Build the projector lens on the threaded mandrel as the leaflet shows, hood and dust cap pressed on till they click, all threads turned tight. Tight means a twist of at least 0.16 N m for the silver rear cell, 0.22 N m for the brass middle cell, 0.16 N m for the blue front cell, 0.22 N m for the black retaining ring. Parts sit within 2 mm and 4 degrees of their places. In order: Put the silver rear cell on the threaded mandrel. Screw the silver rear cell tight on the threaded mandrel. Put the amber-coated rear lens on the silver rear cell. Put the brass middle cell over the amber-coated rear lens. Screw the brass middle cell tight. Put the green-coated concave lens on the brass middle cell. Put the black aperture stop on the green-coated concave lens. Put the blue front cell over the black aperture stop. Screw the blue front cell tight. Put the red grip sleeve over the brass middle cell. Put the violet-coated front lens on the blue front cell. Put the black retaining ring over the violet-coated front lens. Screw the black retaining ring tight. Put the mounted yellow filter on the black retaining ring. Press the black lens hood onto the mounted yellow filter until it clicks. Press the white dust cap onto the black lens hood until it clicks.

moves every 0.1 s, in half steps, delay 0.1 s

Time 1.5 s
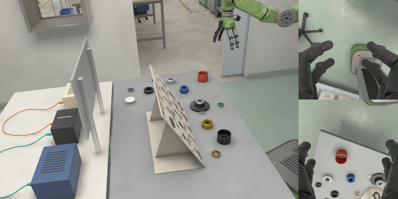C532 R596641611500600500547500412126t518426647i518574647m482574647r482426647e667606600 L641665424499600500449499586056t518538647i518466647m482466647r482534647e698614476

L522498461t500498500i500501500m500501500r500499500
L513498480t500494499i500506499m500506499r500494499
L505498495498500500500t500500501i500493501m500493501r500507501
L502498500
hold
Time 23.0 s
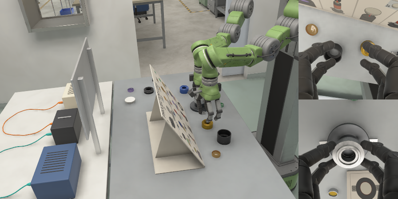C532 R548681534500600500497500400041t519472646i518529646m482529646r482471646e596621595 L547665474500600500469500595048t518532647i518468646m482468646r482532646e612613515

R500496502500608500500
R502496502500610500500t500508498i500488497m500488497r500512497
R502496502500610502500t500503499i500496499m500496499r500504499
R502496502500602500500t500499500i500501500m500501500r500499500
R502496502500566500500t500499500i500501500m500501500r500499500
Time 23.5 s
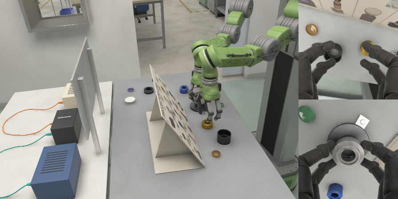C532 R548681533500600500415500448043t519471646i518530646m482530646r482470646e596622595 L547665474500600500469500595048t518532647i518468646m482468646r482532646e612613515

Rt500498500i500502500m500502500r500498500
Rt500498500i500502500m500502500r500498500
Rt500494500i500506500m500506500r500495500
R501500504m500505500r500495500
hold
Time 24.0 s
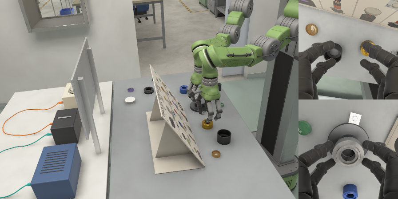C532 R548681533500600500406500465052t519466646i518534646m482535646r482466646e596622594 L547664474500600500469500595048t518532647i518468646m482468646r482532646e612613515

R501500504500468500500
R502500502500422500500
R502500502498392500500t499500500
R502500502498386500500
R502500502500386500500
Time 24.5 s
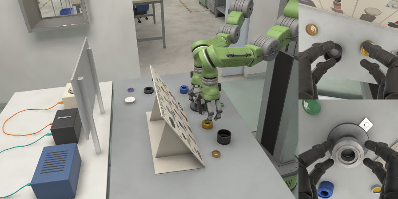C532 R548681534500600500441500420057t519463646i518536646m482537646r482463646e596622595 L547665474500600500469500595048t518532647i518468646m482468646r482532646e612613515

R504500503500386500500
R502498502500386500500
R501498504500386500500
R502496502500386502500
R502498502500384500500
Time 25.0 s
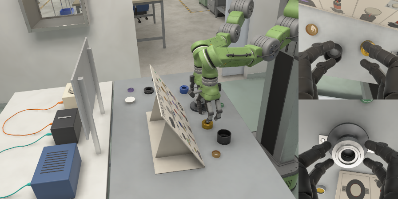C532 R548681534500600500540500408057t518463646i518536646m482537646r482463646e596621595 L547665474500600500469500595048t518532647i518468646m482468646r482532646e612613515

R502498502500384500500
R502498502500386500500
R501500504500386500500
R502498502500386500500
R502498502500386500500
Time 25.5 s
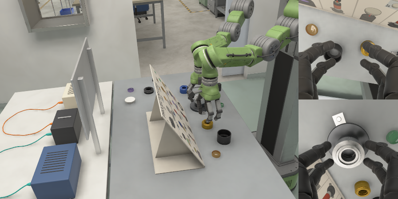C532 R548682534500600500599500490057t518463646i518536646m482537646r482463646e596620595 L547665474500600500469500595048t518532647i518468646m482468646r482532646e612613515

R502498502500386500500e498484500 Le496500497
R502498502498386500500
R502498502498386500500
R501498504500386502500
R501498504500386502500
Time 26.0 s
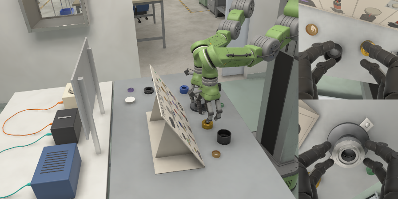C532 R548681533500600500558500581057t518463646i518536646m482537646r482463646e596617595 L547665474500600500469500595048t518532647i518468646m482468646r482532646e612613515

R504500503500386500500
R502498502500386500500
R502498502500384500500
R502498502500386500500
R502498502500386500500
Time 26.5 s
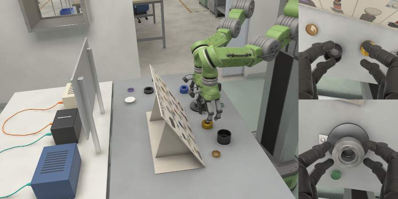C532 R548681533500600500458500591057t518463646i518536646m482537646r482463646e596614595 L547665474500600500469500595048t518532647i518468646m482468646r482532646e612613515

R501498504498386500500t500501500i500499500m500499500r500501500
R502498502498386500500t500505500i500495500m500495500r500505500
R502498502500386500500
R502498502500410500500t500505500m500495500r500505500
R502498502500442500500t500505500i500496500m500495500r500505500
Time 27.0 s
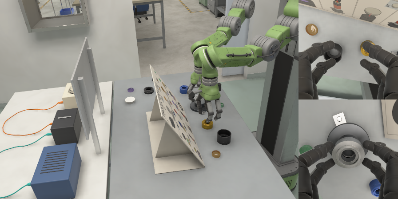C532 R548681533500600500401500510049t518468646i518533646m482533646r482467646e596612595 L547664474500600500469500595048t518532647i518468646m482468646r482532646e612613515

R501498504500472500500t500505500i500496500r500505500
Rt501500500m500496500r500505500
R502498502500498500500t500503499i500495499m500495499r500505499
R502498502t500508498i500489498m500489498r500511497
Rt500513497i500483496m500483496r500517495
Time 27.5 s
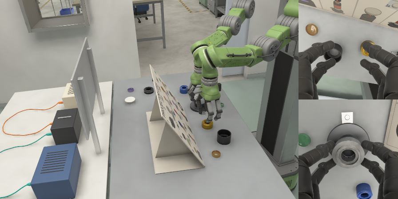C532 R548682534500600500400500491044t519470646i518530646m482530646r482470647e596611594 L547664474500600500469500595048t518532647i518468646m482468646r482532646e612613515

R502498502498502500500i500484496
R502498502498532500500
R502496502500576500500e498498498 Le496500497
R502496502500602500500
R502498502500608500500
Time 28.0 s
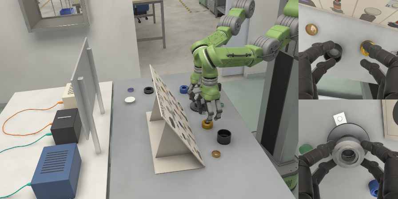C532 R548682534500600500404500527041t519472646i518529646m482529646r482471646e596611595 L547665474500600500469499595048t518532647i518468646m482468646r482532646e612613515

R502498502500608500500
R502496502500610500500
R502496502500610500500
R502498502500610500500
R502496502500610500500
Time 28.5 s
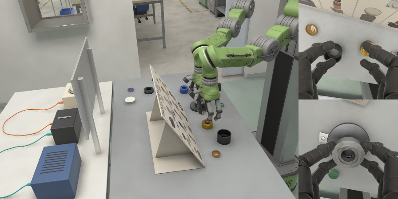C532 R548682534500600500471500596041t519472646i518529646m482529646r482471646e596614595 L547665474500600500469500595048t518532647i518468646m482468646r482532646e612613515

R502496502500608500500
R502498502500608500500
R502496502500610500500
R502496502500610500500
R502496502500608500500
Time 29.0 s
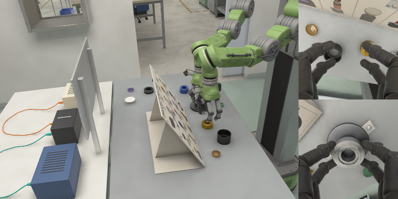C532 R548682533500600500565500576041t519472646i518529646m482529646r482471646e596617595 L547665474500600500469500595048t518532647i518468646m482468646r482532646e612613515

R502496502500608500500
R502496502500610500500
R502496502500610500500
R502496502500608500500
R502496502500608500500
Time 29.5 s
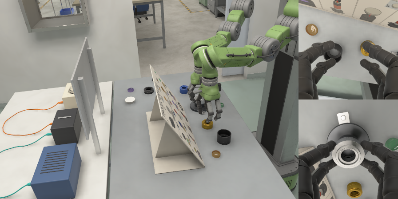C532 R548682534500600500599500486041t519472646i518529646m482529646r482471646e596619595 L547665474500600500469500595048t518532647i518468646m482468646r482532646e612613515

R502496502500610500500
R502496502500610500500
R502496502500610500500t499511497i501485496m501485496r501515496
R502496502500610500500i501485496m501485496r501515496
R502496502498608500500i501485496m501485496r501515496
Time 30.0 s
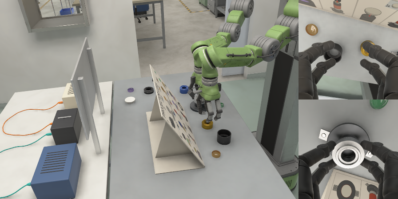C532 R548682534500600500541500409041t519472646i518529646m482529646r482471646e596620595 L547665474500600500469500595048t518532647i518468646m482468646r482532646e612613515

R502496502498608500500i501485496m501485496r501515496
R502496502500610500500i501485496m501485496r501515496
R502496502500610500500i501485496m501485496r501515496
R502496502500610500500t499510497i501486497m501486496r501514497
R502496502500610500500t500504499i501494499m501494499r501506499
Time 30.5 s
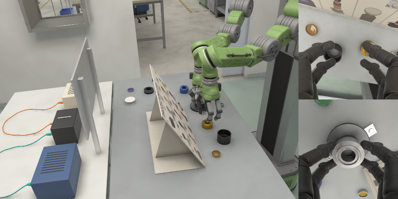C532 R548682534500600500445500416041t519472646i518529646m482529646r482471646e596621595 L547665474500600500469500595048t518532647i518468646m482468646r482532646e612613515

R502496502500608500500t500499500i500501500m500501500r500499500
R502496502500576500500
R502496502500534500500t500499500i500502500m500502500r500499500
Rt500498500i500502500m500502500r500499500
Rt500497500i500504500m500504500r500497500
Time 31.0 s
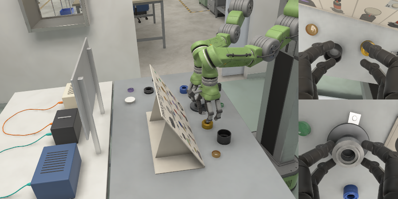C532 R548681533500600500406500467046t519469647i518531646m482531647r482469647e596622595 L547664474500600500469500595048t518532647i518468646m482468646r482532646e612613515

Rt500494500i500506500m500505500r500494500
Ri500504500m500505500r500494500
R501500504500486502500r500497500
R503500505500448502500
R504500503500412500500
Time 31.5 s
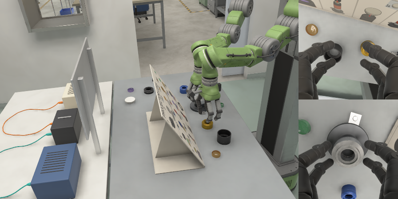C532 R548681534500600500409500459057t519463647i518536646m482536647r482463647e596622595 L547665474500600500469500595048t518532647i518468646m482468646r482532646e612613515

R502500502500396500500
R502498502498392500500
R502498502500392500500
R502498502500392500500
R502498502500392500500
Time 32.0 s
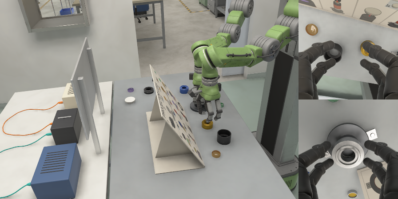C532 R548682533500600500481500402057t519463647i518536646m482537647r482463647e596621595 L547665474500600500469500595048t518532647i518468646m482468646r482532646e612613515

R502498502500394500500
R502498502500394502500
R502498502500392502500
R501500504500392500500
R502498502500394500500t500504500i500496500m500496500r500504500
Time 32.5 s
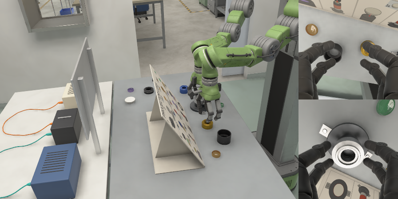C532 R548682533500600500572500430057t519463647i518536646m482537647r482463647e596620595 L547664474500600500469500595048t518532647i518468646m482468646r482532646e612613515

R502498502500394500500t500505500i500495500m500495500r500505500
R502498502500402502500t500505500m500495500r500505500
R501498504500430502500t500505500i500495500m500495500r500505500
R501498504500458500500t500505500i500495500m500495500r500505500
R502498502500482500500t500505500m500495500r500505500
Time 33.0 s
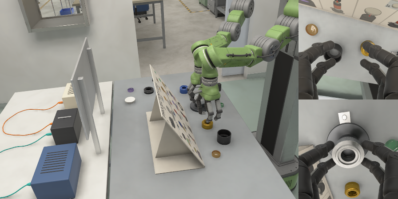C532 R548682534500600499600500503045t519469647i518531646m482531647r482469647e596619595 L547665474500600500469500595048t518532647i518468646m482468646r482532646e612613515

Rt500501500i500499500m500499500r500501500
Rt500505498i500493498m500492498r500508498
Rt500510497i500486496m500486496r500514496
R502498502500512500500t499512496i500482495m500482495r500518495
R502496502500552500500
R502496502500590500500i500484496m500484496r500516496
